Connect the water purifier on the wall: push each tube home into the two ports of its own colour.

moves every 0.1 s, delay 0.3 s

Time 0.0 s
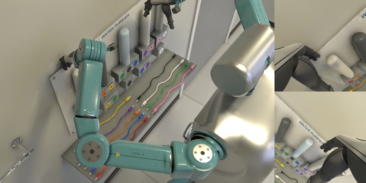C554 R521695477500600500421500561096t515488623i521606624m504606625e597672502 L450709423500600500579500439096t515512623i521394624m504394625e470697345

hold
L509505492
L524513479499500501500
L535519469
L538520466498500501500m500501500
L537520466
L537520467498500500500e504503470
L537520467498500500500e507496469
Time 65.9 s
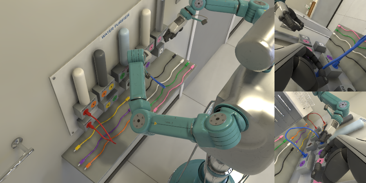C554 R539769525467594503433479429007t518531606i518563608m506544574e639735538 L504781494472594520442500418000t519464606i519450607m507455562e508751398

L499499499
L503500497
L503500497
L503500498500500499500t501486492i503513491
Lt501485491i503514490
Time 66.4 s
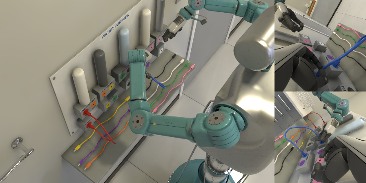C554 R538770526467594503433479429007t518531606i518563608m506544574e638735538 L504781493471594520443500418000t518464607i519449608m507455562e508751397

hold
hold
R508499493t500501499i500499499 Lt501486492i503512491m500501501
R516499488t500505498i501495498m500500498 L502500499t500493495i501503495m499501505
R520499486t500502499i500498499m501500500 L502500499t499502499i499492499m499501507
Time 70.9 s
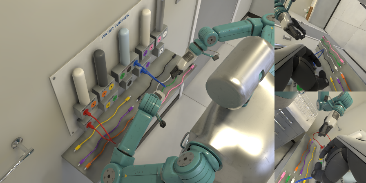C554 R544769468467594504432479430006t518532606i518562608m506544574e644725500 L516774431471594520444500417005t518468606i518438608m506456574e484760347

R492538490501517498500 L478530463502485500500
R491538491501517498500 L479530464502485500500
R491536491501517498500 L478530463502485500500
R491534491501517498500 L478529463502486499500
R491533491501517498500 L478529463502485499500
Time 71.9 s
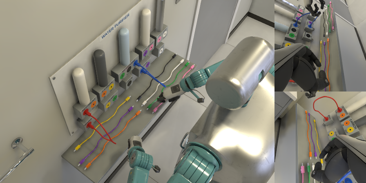C554 R536806458484597519402487482006t518532606i518562608m506544574e631758490 L492805392465593511495509401005t518468606i518438608m506456574e496756293

R493521494501517498500 L479521476503482500500
R494521495500517497500 L479520476503481500500
R494520495500517497500 L479520476503481499500
R493520495500516498500e483516477 L479520476503481499500
R491519497501516498500 L478519479503482500500
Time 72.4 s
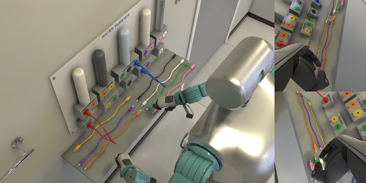C554 R532819455495597523401492513006t518532606i518562608m506544574e624773476 L481817377464593504526514405005t518468606i518438608m506456574e505754283

R489518500501517497500 L477518482502482500500
R484515505500517497500 L474516492502481499500
R479512511500517498500 L471513503503481499500
R474508518500517498500 L466509516503482500500
R473506520500515498500 L466507523502483500500
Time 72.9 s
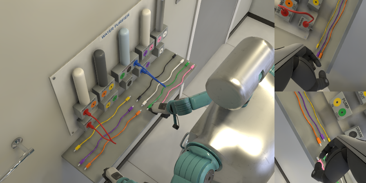C554 R528829454508597523410497543006t518532606i518562608m506544574e615782464 L469827366466594497557518420005t518468606i518438608m506456574e515759281

R482503513500509498500 L478504518501489499500
hold
L500499500
hold
hold
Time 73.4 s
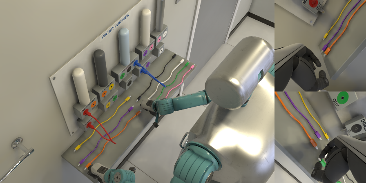C554 R517833461517597520422501563006t518532606i518562608m506544574e600783456 L455831373469595492576520439005t518468606i518438608m506456574e517773296

R477502499500502500500 L490502520e492507518
R458503497500505500500 L482504539500499500500e486515539
R456505497500505500500 L479505547e486516548
R467508498500503500500 L482507542500499500500e488512544
R483511498 L490508528499499499500
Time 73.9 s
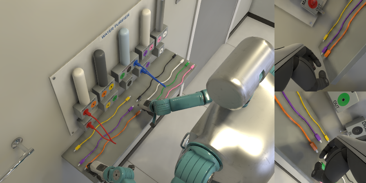C554 R512833460517597519424500564006t518532606i518562608m506544574e596783455 L453831378469595492576520439005t518468606i518438608m506456574e515774299

R495513499 L496511513498500497500
R500512500 L499514504497500496500
R500509500 L499514501497500496500
R500505500 L500509500498500497500
hold
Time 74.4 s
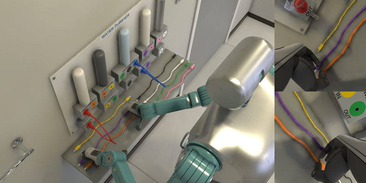C554 R500838460518597519426500567006t518532606i518562608m506544574e581778448 L446836393472595489578516439005t518468606i518438608m506456574e510779318

hold
hold
Rt500502500i500498500 L499501500498500497500t500498500i501503500
R500501499501500500500t500505500i501495500 L499501500495500495500t500496500i501506500
L498501501494500494500
Ri501496500 L499501501495500494500t500497500i500506500
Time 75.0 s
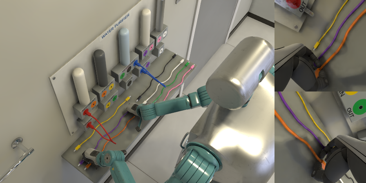C554 R500840460517597519426500567005t518532606i518562608m506544574e581779448 L446839393475596487578512439005t518468606i518438608m506456574e509779321

R501501500500500499500i500496500 L500501501497500496500i500505500
R501500500i500496500 L501500500499500499500t500503500i501505500
R502496499t500501500 L502496498504500505500i501506499
R503491499t500497500i501495500 L503491497508500510500
R503487498i501495500 L503488497511500513500i501506498
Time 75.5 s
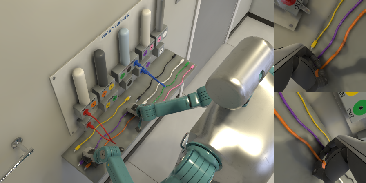C554 R500840459517596520426499567000t518537606i519557607m506544574e581778448 L446840393483596479579500439000t518464607i519444608m506456574e505778324

R503488498499500501500i501495499 L503488498510500512500t500497499i501503498
R502493499i501495499 L502492499506500508500t500495498i501504497m500500498
Rt500503499i500498499 Lt500494498m500500497
R500499500t500507497i501495496m500500498 Lt499494498i500505497
Rt500509496i501494495m500500497 Li501506496m500500497
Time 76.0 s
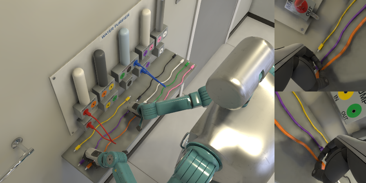C554 R501835459517597519426500567000t518533607i519552608m506544574e583779449 L447835393468595492577521440000t518467607i520449609m506456574e511780317

Rt500507497i501494496 Lt500494497m500500497
Rt500507497i501493496m500500497 Lt500493497i501507495m500500497
Rm500500497 Lm500500497
Rm500500497 Lm500500497
Rt499508497m500500497 Lm500500497
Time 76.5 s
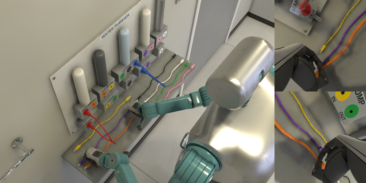C554 R501834459517597519426500567000t519535606i520551608m506544571e583779449 L447834393466594493577524440000t519465606i521449608m506456570e513780316

Ri497494496m500500497 Lm500500497
Rm500500497 Lm500500497
R506494494500497500500m500500497 L511498492500504500500t500493497i502508495m500499498
R517484486500491501500t500507496i500492495m500500497e522506511 L528493481499510499500m500499498
R523481482500486502500m500501498e531508516 L541489474497514498500t500492496
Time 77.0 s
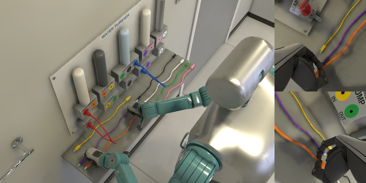C554 R501835459517597519426500567000t519535607i523551608m506544567e583779449 L447834393466594493577524440000t518465606i519449608m506456565e513780316

R523485482500484502500t500508496e530506515 L546487475495516498500t500491496i502509494
R518489484500484502500t499510495i498491494m500501499 L546486479494516497500t500490495i502511493
R515489486500483502500t500512494i498491493 L544485483493516496500t501488494i503512492e491472466
R514484489500483502500i498490493 L540481489493517496500t501487493i503513491
R511476492500483503500t500510495i500491494 L534477497493518497500t501486492i503514490
